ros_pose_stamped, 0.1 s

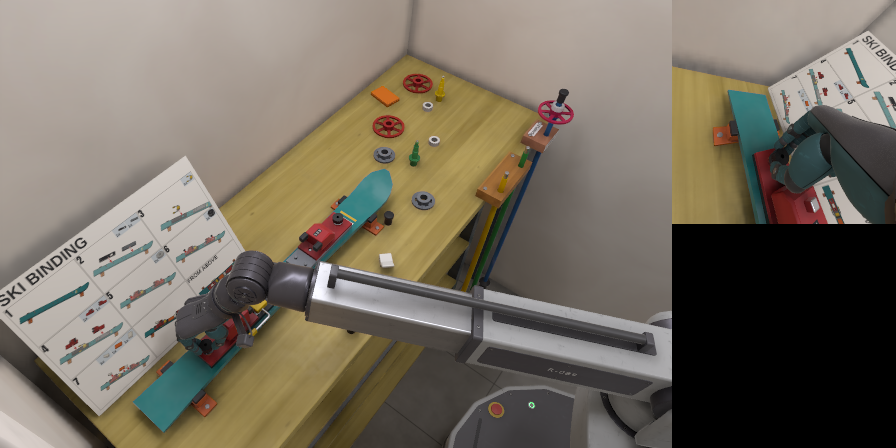R 839 190 81, 0 0 -100, 90 44 0, 16, tips 15 30 122, 24 60 122, 6 62 123, -8 28 65, -17 31 56. Base. Camera 456 515 1019, 21 -58 -79, -94 -35 0
pose: {position: {x: 0.8394, y: 0.1897, z: 0.0808}, orientation: {x: 0.531, y: 0.847, z: -0.001, w: 0.000}}
gripper: {position: 0.0160}
thumb: {thumb_x: 0.0147, thumb_y: 0.0302, thumb_z: 0.1216}
index: {index_x: 0.0236, index_y: 0.0605, index_z: 0.1223}
middle: {middle_x: 0.0059, middle_y: 0.0619, middle_z: 0.1231}
ring: {ring_x: -0.0079, ring_y: 0.0284, ring_z: 0.0647}
little: {little_x: -0.0168, little_y: 0.0308, little_z: 0.0563}
base: {forward: 0.0000, left: 0.0000, turn_left: 0.000}

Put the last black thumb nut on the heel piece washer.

pose: {position: {x: 0.8398, y: 0.1895, z: 0.0802}, orientation: {x: 0.667, y: 0.745, z: -0.001, w: 0.001}}
gripper: {position: 0.0014}
thumb: {thumb_x: 0.0157, thumb_y: 0.0407, thumb_z: 0.1186}
index: {index_x: 0.0233, index_y: 0.0572, index_z: 0.1216}
middle: {middle_x: 0.0056, middle_y: 0.0534, middle_z: 0.1196}
ring: {ring_x: -0.0080, ring_y: 0.0285, ring_z: 0.0633}
little: {little_x: -0.0165, little_y: 0.0308, little_z: 0.0569}
base: {forward: -0.0001, left: -0.0001, turn_left: 0.000}
